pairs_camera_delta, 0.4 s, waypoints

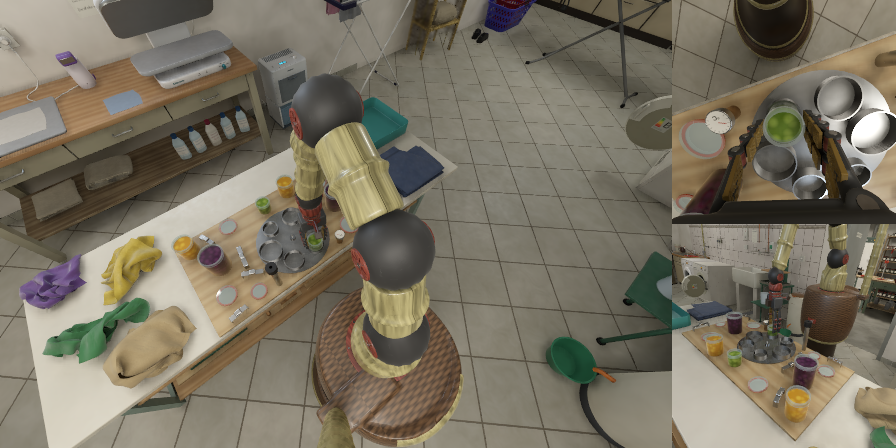R -84 60 1040, 0 52 85, -93 31 -20, 62. Camera 1003, 0 -52 -85

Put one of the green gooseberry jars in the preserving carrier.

position x=+0 y=+2 z=+4 rotation rx=+0.0 ry=-0.1 rz=+0.0 grip=-10
